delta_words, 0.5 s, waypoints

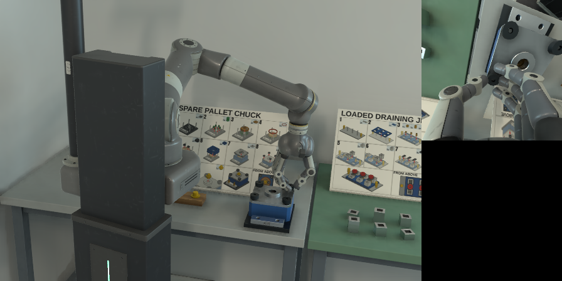R 284 726 1631, -3 100 0, -100 -3 0, 21, tips 0 -20 175, 30 12 176, 0 25 179, -30 13 176. Base. Camera 1575, 1 34 94, 100 -3 0

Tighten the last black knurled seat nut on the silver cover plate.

R left 1 near 3 cw 45 close 15t500505498i500502501m500491498r500502501 B500500500
